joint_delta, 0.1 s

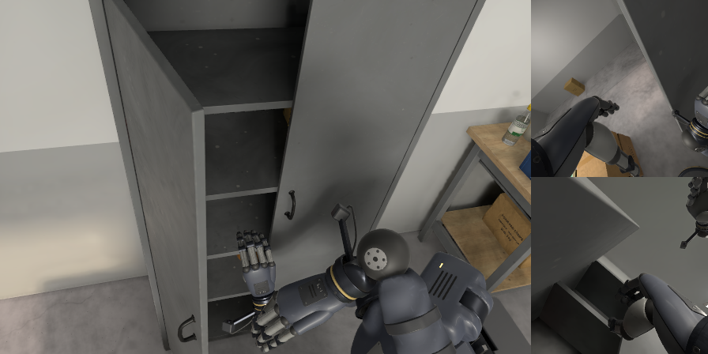R joints 22 12 -20 136 73 61 -165, 385 -327 1275, 7 -96 26, 16 26 95, 33, tips 15 23 124, 21 71 126, 4 71 125, -12 71 122, -27 73 109. L joints 157 4 -90 66 117 -103 65, 370 -50 1426, 0 0 -100, -100 0 0, 96, tips 15 12 123, 21 -106 124, 4 -106 125, -13 -107 122, -28 -104 102. Torso joints 667. Camera 549 221 2092, -24 -65 -72, -96 25 9

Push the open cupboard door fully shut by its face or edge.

R520461415458445519493501t500500500i500500499m500500500l500500500 L500502500502500501501500
